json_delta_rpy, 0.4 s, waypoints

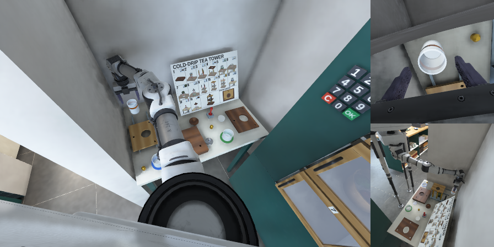R 794 427 845, -1 0 -100, 48 -88 0, 82. Base. Head 9 54. Camera 242 12 1448, 58 10 -81, 16 -99 0

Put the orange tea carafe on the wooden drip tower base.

{"arm": {"position": {"x": 0.5, "y": 0.0, "z": -42.6}, "rotation": {"roll": 0.0, "pitch": -0.1, "yaw": 0.0}}, "base": {"forward": -0.1, "left": 0.0, "turn_left": 0.0}}
